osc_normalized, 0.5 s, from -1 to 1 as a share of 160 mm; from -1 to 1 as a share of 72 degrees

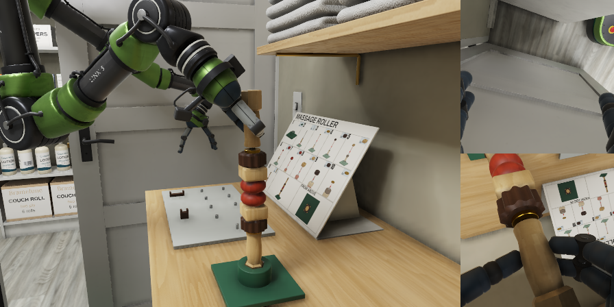R 444 -517 291, 70 9 -71, 13 96 25, 21, tips 0 -20 128, 12 19 130, -12 18 130. L 636 242 108, 0 0 -100, -100 0 0, 126, tips 0 75 145, 12 -74 147, -12 -74 147. Base. Camera 141 -995 378, 45 87 -22, 89 -46 -1

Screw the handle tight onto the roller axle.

[-0.015, -0.030, 0.000, -0.002, -0.001, -0.655, 0.89, 0.000, 0.000, 0.000, 0.000, 0.000, 0.000, 0.000, 0.000, 0.000, 0.003, -0.001, -0.002, 0.000, 0.000, 0.000, -1.00, 0.000, 0.000, 0.000, 0.000, 0.000, 0.000, 0.000, 0.000, 0.000, 0.000, 0.000, 0.000]
